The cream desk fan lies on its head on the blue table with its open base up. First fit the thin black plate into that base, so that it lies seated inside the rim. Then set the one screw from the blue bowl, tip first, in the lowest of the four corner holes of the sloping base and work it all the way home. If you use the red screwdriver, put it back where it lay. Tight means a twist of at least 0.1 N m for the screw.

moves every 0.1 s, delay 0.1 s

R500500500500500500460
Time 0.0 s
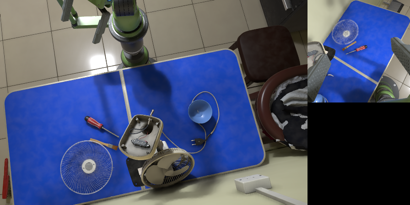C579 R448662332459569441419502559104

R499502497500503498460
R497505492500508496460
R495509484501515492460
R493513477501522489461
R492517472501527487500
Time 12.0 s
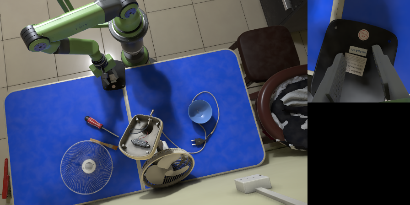C579 R448801334525591466419500441043

R497505499501501501500
hold
hold
hold
R497500499
R497495499500500501513
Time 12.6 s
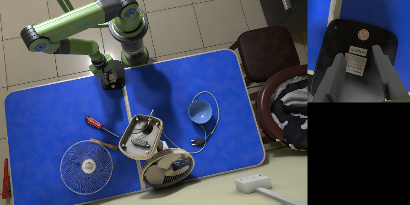C579 R448801334525591467419500441043

R500487497498495501500
R503482495496489500500
R506483491492480499500
R508487490488473499500
R509491489486468500500
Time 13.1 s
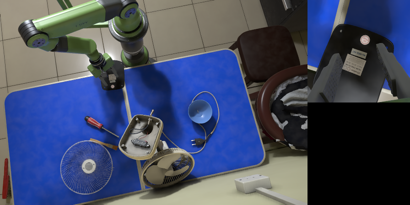C579 R448795332529589466427497431056

R508493491485467500500
R507495493485466500500
R506496496485466500500
R505496498485467500500
R505496500485467499500
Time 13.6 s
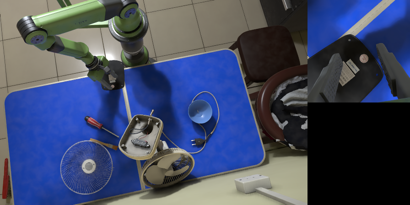C579 R452792328548581466473477406056

R503497503485467499500
R501497505485467499500
R499497508484467499500
R497496510484467499500
R495497512485468499500
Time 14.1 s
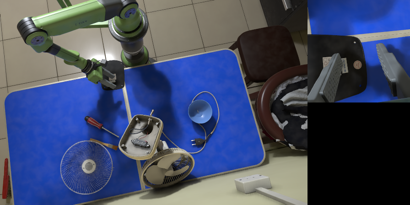C579 R453790330565573478524453415056

R492497513485468498500
R490497515486468498500
R487496517486468498500
R485496519486468498500
R483497520486468497500
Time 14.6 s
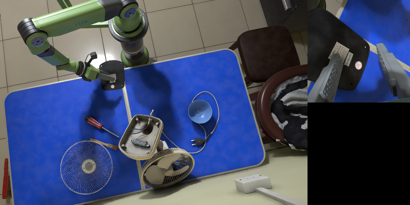C579 R449788336574568498559435452056

R481497521486467497500
R480497521487468497500
R478497521487468497500
R477499521487469496500
R479505517489473497500
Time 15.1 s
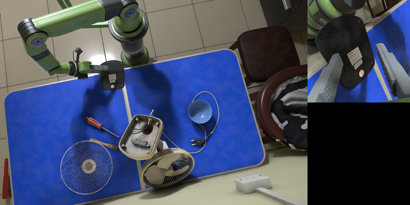C579 R439787346572566522567426503056

R482512512492480498500
R490520507496488499500
R498525504
R507525504
R512522505
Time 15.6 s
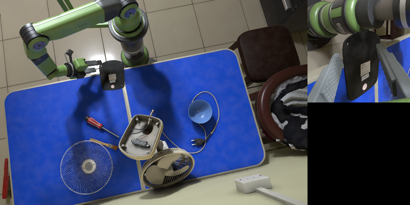C579 R432793351566567535559426531056

R516519507
R516517508
R514513507
R511510506
hold
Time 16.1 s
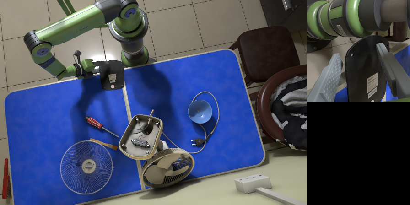C579 R439802355566567535559426531056

R502502501
hold
hold
R498501500499500500472
R497502500
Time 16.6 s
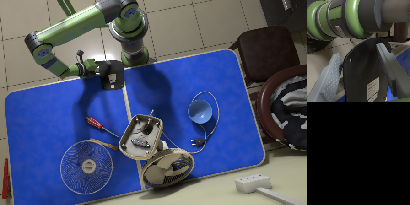C579 R440804355566567535559426531056

hold
R499501500500500500479
R499499500
R499498500500500500490
R500495500
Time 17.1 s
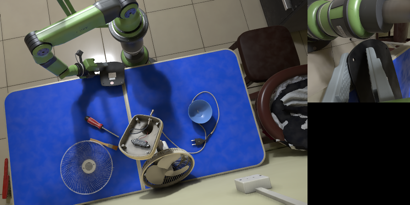C579 R440804356566567534559426532025

R500492500500500500490
R501488499500501501490
R501485499500501502490
R503482500500502502492
R505481501500502502493
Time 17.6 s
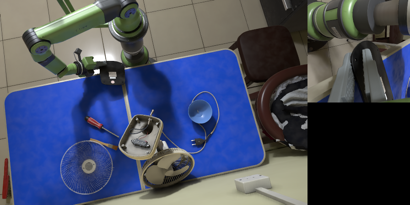C579 R440798356567566536557425532013

R508481503500502502494
R508481503
R506482502
R502483500
R501488500
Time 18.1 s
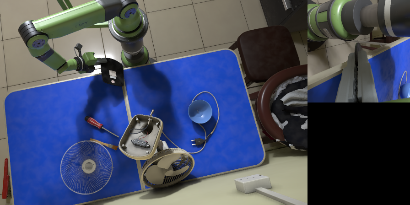C579 R443788358566566535558425532002

hold
hold
hold
R501495495
R502489490500499501500
R504482482500495501500
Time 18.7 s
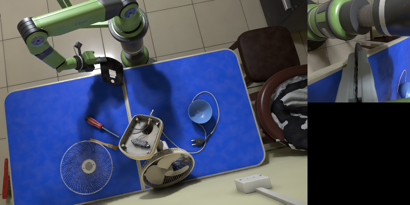C579 R444786357566567534559426531002

R504478477500490502500
R505476474500484502500
R504476473500480504500
R504476472501477504500
R504477472501476505500
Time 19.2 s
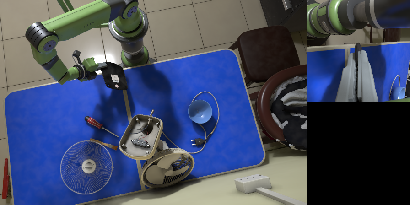C579 R446776347556569546555428542002

R505476472500476505500
R505476472500476505500
R505476473500477504500
R505477472500477505500
R506477472499477505500
